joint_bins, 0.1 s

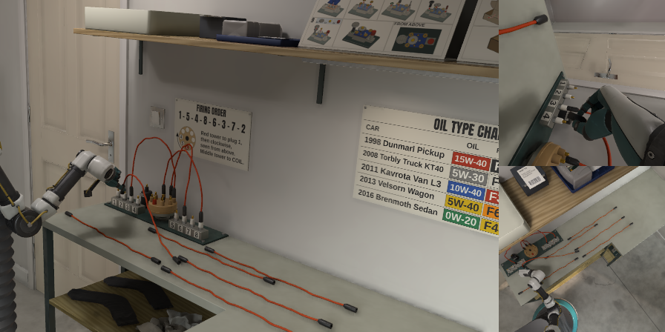R joints 21 6 115 43 -78 -91, 575 -147 935, 80 1 -60, 3 100 7, 3, tips 18 34 124, 16 58 126, 7 45 63, -10 43 56, -22 42 51. Torso joints 316. Base. Camera -541 -1994 1595, 68 69 -25, 72 -69 6

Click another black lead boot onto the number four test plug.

136 126 113 128 132 118 1 128 128 128 128 127 128 128 128 128 128 128 128 128 128 128 128 128 128 128
